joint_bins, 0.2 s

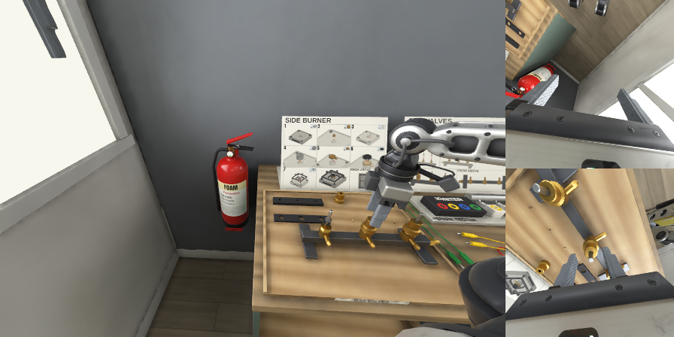R joints 54 113 -61 121 -81 79 152, 257 -469 129, 0 0 -100, -63 78 0, 47. L joints 147 3 -133 45 -27 111 -150, 455 101 476, 0 0 -100, 0 100 0, 110. Torso joints 429. Base. Head -29 32. Camera 119 -43 464, 75 -41 -52, -48 -88 0

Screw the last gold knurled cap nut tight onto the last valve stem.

140 120 146 116 136 158 70 110 128 128 128 128 128 128 128 255 128 128 128 128 128 128
